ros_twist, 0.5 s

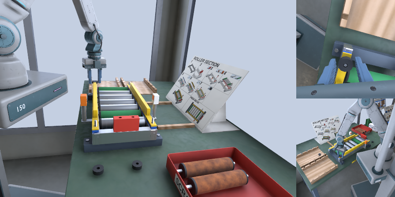R 238 360 96, 0 1 -100, 74 67 0, 39. Base. Camera 600 -544 367, -7 94 -34, 99 11 9

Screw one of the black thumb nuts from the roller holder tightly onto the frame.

twist: {linear: {x: -0.002, y: 0.000, z: 0.000}, angular: {x: 0.00, y: -0.01, z: 2.16}}
gripper: {position: 0.039}
cmd_vel: {linear: {x: 0.000, y: 0.000}, angular: {z: 0.000}}
